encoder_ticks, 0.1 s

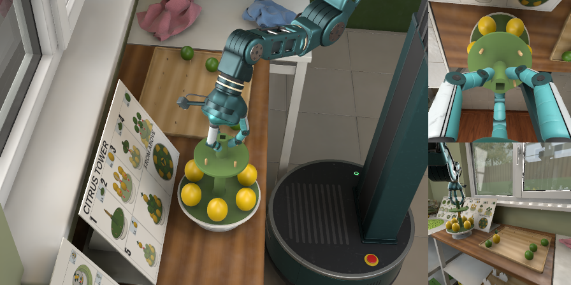R joints -42 33 77 12 -71 163, 466 377 258, 0 0 -100, -51 -86 0, 20, tips 0 -18 151, 16 9 151, -16 9 151. Torso joints 829. Base. Camera 504 1354 1320, -1 -68 -74, -100 -2 4
1569,2418,2925,2182,1237,3897,20,0,-18,151,16,9,151,-16,9,151,829,0,0,2048

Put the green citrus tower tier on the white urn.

1569,2416,2919,2182,1245,3896,22,0,12,132,-21,-12,119,20,-11,120,829,0,0,2048
